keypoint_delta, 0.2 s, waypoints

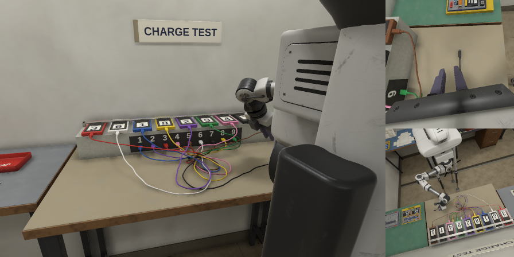R 293 301 771, 51 82 27, 47 0 -88, 21. Base. Camera 410, 0 33 94, 100 0 0

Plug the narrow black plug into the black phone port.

R538533503516500480503499475 B500500500
